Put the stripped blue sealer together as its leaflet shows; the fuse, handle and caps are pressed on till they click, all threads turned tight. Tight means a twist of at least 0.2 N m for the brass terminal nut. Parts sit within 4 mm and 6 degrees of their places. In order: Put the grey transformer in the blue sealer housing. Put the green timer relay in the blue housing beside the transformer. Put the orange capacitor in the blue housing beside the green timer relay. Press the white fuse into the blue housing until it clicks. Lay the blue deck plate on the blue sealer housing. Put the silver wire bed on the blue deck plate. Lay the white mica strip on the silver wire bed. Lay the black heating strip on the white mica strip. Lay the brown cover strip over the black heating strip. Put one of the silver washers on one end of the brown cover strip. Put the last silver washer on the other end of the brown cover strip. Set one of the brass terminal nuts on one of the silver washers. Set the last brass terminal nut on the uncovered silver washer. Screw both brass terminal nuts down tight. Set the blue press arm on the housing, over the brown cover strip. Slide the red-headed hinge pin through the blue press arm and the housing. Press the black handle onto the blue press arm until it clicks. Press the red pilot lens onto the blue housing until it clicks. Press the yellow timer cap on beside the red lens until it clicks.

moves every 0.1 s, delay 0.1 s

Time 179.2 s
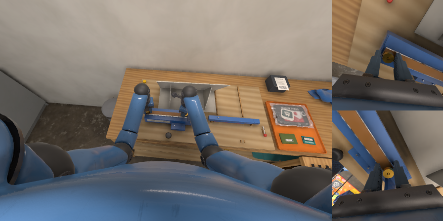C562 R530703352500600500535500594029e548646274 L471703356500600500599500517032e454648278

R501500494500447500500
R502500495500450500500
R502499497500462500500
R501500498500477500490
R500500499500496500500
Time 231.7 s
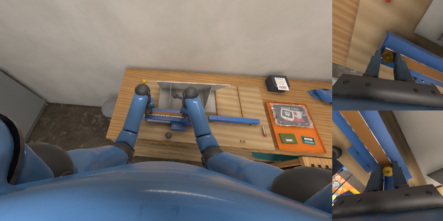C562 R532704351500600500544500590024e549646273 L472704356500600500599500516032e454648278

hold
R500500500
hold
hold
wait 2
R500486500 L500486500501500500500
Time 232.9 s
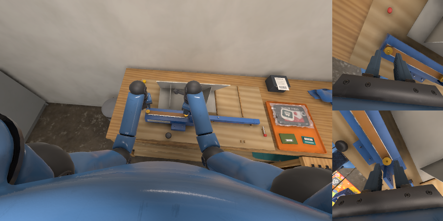C562 R533690350500600500539500592029e549646273 L469686356502599516596494526032e452650271

R531498496500468500500 L476453497519474491500
R533500496500466500500 L475463496515473490500
R533501496500465499500 L473476495510473489500
R532500498500465499500 L473487495506474488500
R532499498500465500500 L478495495503479490500
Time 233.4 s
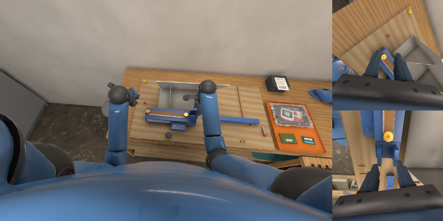C562 R550688349500600500481500598044e554647271 L455663354502588548571465562032e449651257

R532498498500464500500 L484499496501485493500
R532498499500464499500 L492500498500492497500
R532499499500465499500
R532500499500465500500
R532500499500465500500
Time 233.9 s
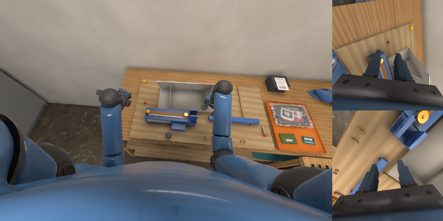C562 R568688348500600500424500565044e559647270 L449662353500587550550457575032e448651254

R532500499500465499500
R533501499500465499500
R533502499500465500500
R534502498500464500500
R535503499500464499500
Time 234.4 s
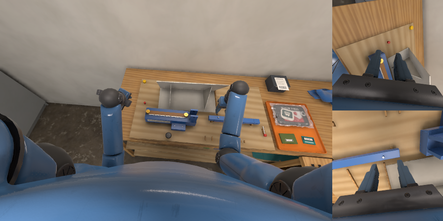C562 R586688347499600500400499503044e564646272 L449662353500587550550457575032e448651254

R534504499500465499500
R534505498500465500500
R536506498500465500500
R537508499501465499500
R538511499501465499500
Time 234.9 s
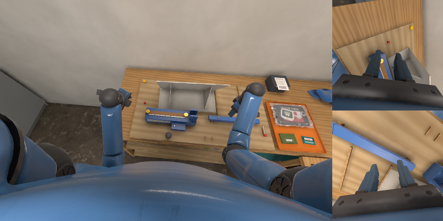C562 R605691346499600500420499440044e571644275 L449662353500587550550457575032e448651254

R540514498500464500500
R540516498500465500500
R538517499500467499500
R534518499500471499500
R521519499501482499500
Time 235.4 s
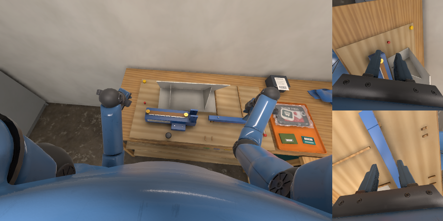C562 R627699345499600500474499404044e581640280 L448662353500587550550457575032e448651254

R509518499501492499500
R502511499500497500500
R500502500500499500500
hold
hold
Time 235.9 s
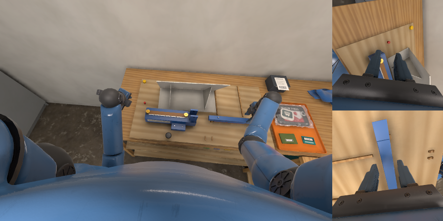C562 R633706345499600500491500400044e585637282 L449662353500587550550457575032e448651254

R499508500
R499516500
R499518500
R500517500
R500516500
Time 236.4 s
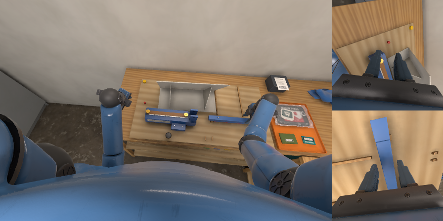C562 R633712345500600500491500400044e585637283 L449662353500587550550457575032e448651254

R500514500
R500508500
hold
hold
R499499499500501500460
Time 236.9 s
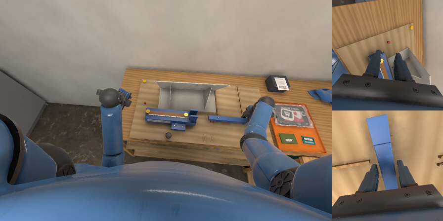C562 R633718345500600500491500400044e587636284 L449662353500587550550457575032e448651254

R499499499500501500460
R500500500500500500460
R500500500500500500460
R500499500500500500470
hold
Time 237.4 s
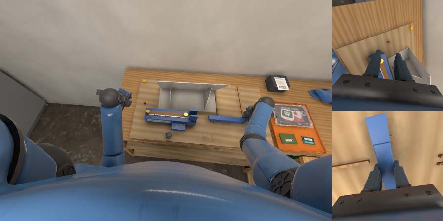C562 R632718345500600500491500400030e586636284 L449662353500587550550457575032e448651254

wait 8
R500486501501500499500
R499472501503500498500
R493463502507500496500
R486458503510500494500
R475455503510500495500
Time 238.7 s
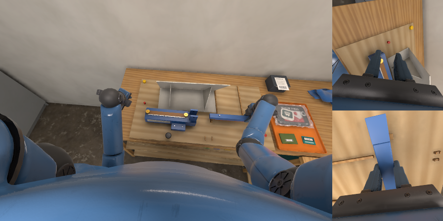C562 R631708345504600505491506401030e581640278 L448662352499587550550457575032e448651254

R466453504508500497500
R461455505507500498500
R458457505506500499500
R455461505506500501500
R453465505507500501500
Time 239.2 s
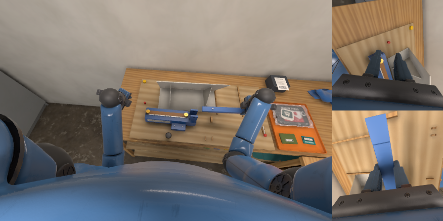C562 R613683348512597521492522403030e569647268 L449662353500587550550457575032e448651254

R449470505507499502500
R445475505507499503500
R443481505506499504500
R441487505504499504500
R441496503501499505500
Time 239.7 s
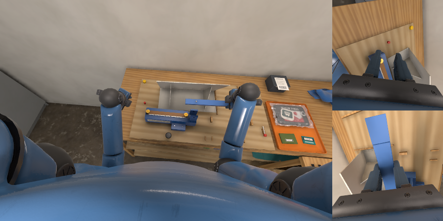C562 R585668350509594533492533406030e561649262 L449662353500587550550457575032e448651254

R440504502498499506500
R441511501495499506500
R441516501493499505500
R442521501491500505500
R445525501490500504500
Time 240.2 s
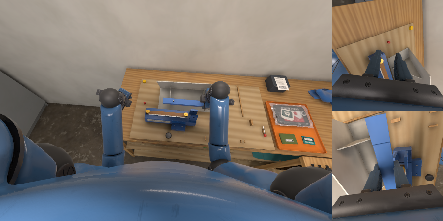C562 R552672351501596527491527404030e555649263 L449662353499587550550457575032e448651254

R449528501488500502500
R454529501488500501500
R467525501489500501500
R483520500490500500500
R493512499494500500500
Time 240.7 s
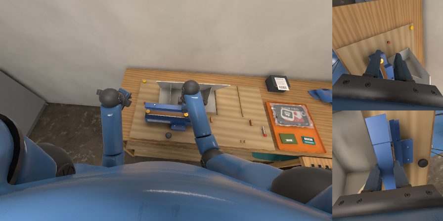C562 R528687351500600506490506401030e548646272 L449662352500587550550457575032e449651254

R498503499498500501500
hold
hold
R500501500
R500504500500499502500
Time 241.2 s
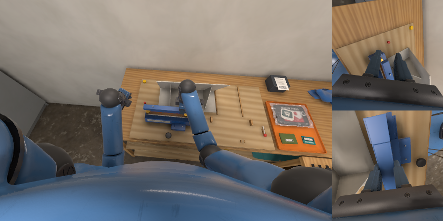C562 R526690351501600500490500401030e547645275 L448662353500587550550457575032e448651254

R500508500
R500510500
R500511500 L500499499
R500510500
R500510499
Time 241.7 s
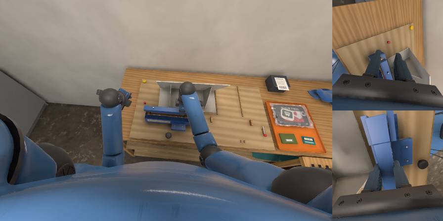C562 R526695351500600500490500400030e547646274 L448662352500587550550457575032e448651254

R500509500
R500505500
hold
hold
R499501500500500500510
R499501500500500500507
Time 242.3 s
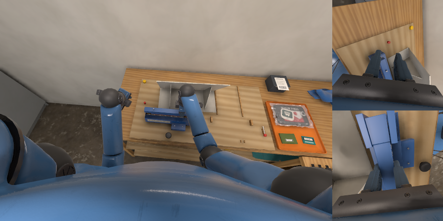C562 R526699351500600500490500400030e547646274 L448662353500587550550457575032e448651254

hold
hold
hold
hold
hold
hold
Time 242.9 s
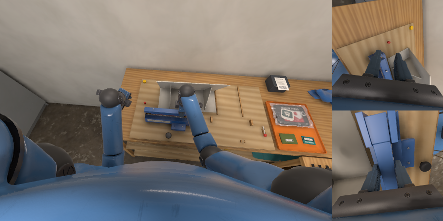C562 R526699351500600500490500400037e547646274 L448662352500587550550457575032e448651254

hold
hold
R500485500 L500500500
R501471499500501500500
R506467498500502500500
R515471497500505500500
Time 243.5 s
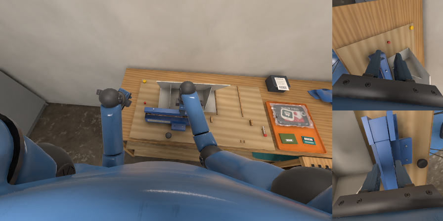C562 R526691350499600500489500401037e547646274 L449662352500587550550457575032e448651254

R532483493500510500500
R549497489500515500495
R559504487499519500500
R563506486499521500500
R563506486500521500500
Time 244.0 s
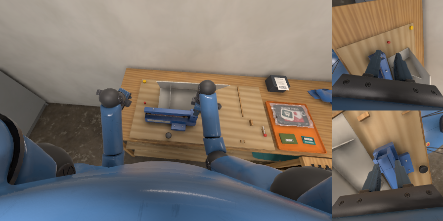C562 R549686346499600500464500407032e553648269 L448662352500587550550457575032e448651254

R563506486500520499500
R563507486500520499500
R563508486500521499500
R563509486499520499500
R563510486499520499500
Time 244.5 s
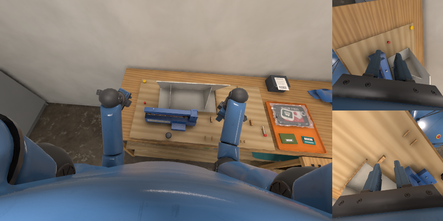C562 R584690338499600500431499428032e561649263 L449662352500587550550457575032e448651254

R563511486500520499500
R563512487500520499500
R562513487500520499500
R562515486500520499500
R563516486500520499500
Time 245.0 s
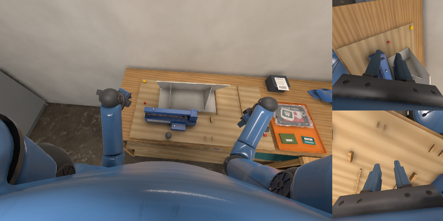C562 R618697330499600500409499459032e571648265 L449662352500587550550457575032e448651254

R563516487500520499500
R562515487499520499500
R561515487499520499500
R557516488500519499500
R550517490500516498500
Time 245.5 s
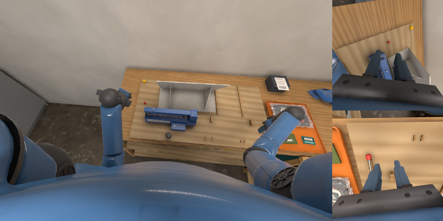C562 R652706322499600500400499496032e588641271 L448662352500587550550457575032e448651254

R532518494500510498500
R514517498500505499500
R504511500
R501503500
hold
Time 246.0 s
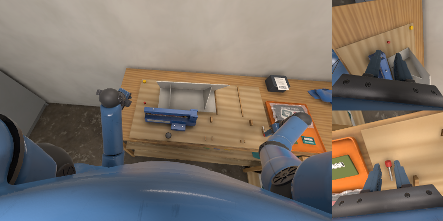C562 R663714319500600500400500509032e601633275 L448662352500587550550457575032e448651254

hold
hold
hold
hold
R500500501
hold
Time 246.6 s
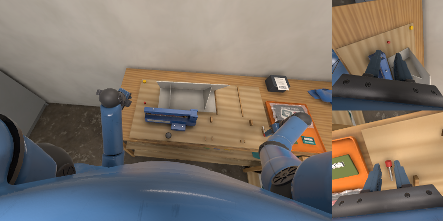C562 R664714319500600500400500509032e601633275 L448662352500587550550457575032e448651254

R500500500
hold
hold
R500511498
R499521497
R499522498
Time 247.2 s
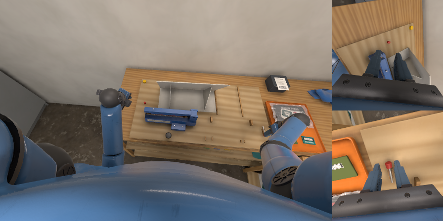C562 R664717319500600500400500509032e602632276 L449662353500587550550457575032e448651254

R500518500
R500510500
R500503500
R500500500
R500499500501500500469
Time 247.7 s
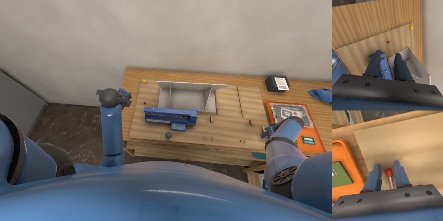C562 R664724319500600500400500509032e605629278 L448662352500587550550457575032e448651254

hold
hold
R500500500
hold
hold
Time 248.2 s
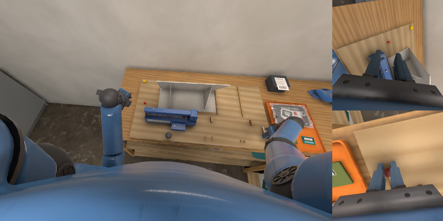C562 R664724319500600501400500509017e605629278 L449662352500587550550457575032e448651254

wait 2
R500486500
R498473501500499500500
R488471503500498500500
R475475506499497500500
R458483511499496500500
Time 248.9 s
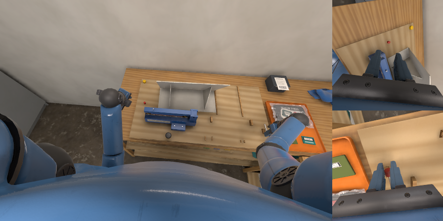C562 R660713320500600501400500507017e599634274 L448662352499587550550457575032e448651254

R444490516500494501500
R438495517500493501500
R437496517500493501500
R436497517500493501500
R437498518500493500500
